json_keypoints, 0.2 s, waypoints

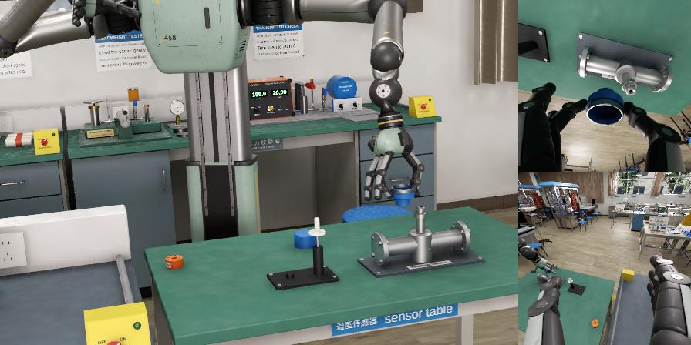R 508 -77 1427, 68 67 -29, 71 -70 7, 126, tips 0 -75 145, 23 74 147, 0 74 147, -23 74 147. L 493 614 988, 22 15 -96, -58 81 0, 50, tips 0 36 145, 23 -77 145, 0 -32 146, -23 -77 145. Base. Camera 2204 686 1437, -95 -23 -23, -22 97 -5
{"right": {"points": [426.0, -157.4, 1461.9, 455.7, -26.0, 1422.1, 560.0, -127.8, 1431.9], "thumb": [0.0, -75.3, 145.1], "index": [23.0, 73.6, 146.7], "middle": [0.0, 73.6, 146.7], "ring": [-23.0, 73.6, 146.7]}, "left": {"points": [466.2, 595.6, 1103.2, 472.2, 642.4, 987.4, 512.9, 585.8, 987.7], "thumb": [0.0, 35.7, 144.6], "index": [23.0, -77.2, 144.9], "middle": [0.0, -31.7, 146.3], "ring": [-23.0, -77.2, 145.2]}, "base": [0.0, 0.0, 0.000]}

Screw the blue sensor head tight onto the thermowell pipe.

{"right": {"points": [426.0, -157.6, 1461.8, 455.8, -26.1, 1422.0, 560.1, -127.9, 1432.0]}, "left": {"points": [452.2, 610.9, 1101.6, 463.1, 652.2, 986.1, 495.4, 607.4, 986.3], "thumb": [0.0, 12.4, 138.9], "middle": [0.0, 0.5, 134.9], "ring": [-23.0, -77.2, 145.1]}}
